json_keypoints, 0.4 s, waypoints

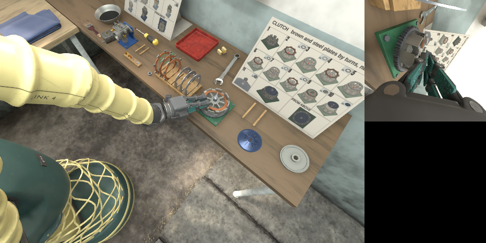R 810 -238 90, 92 -30 -24, 23 -7 97, 4. Base. Camera 507 -465 691, 27 33 -91, 74 -67 -2
{"arm": {"points": [699.6, -201.6, 118.7, 807.5, -237.1, 77.9, 813.0, -238.9, 101.4]}, "base": [0.0, 0.0, 0.000]}

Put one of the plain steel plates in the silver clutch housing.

{"arm": {"points": [699.1, -201.9, 109.1, 806.6, -237.2, 67.0, 812.9, -239.1, 93.3]}}
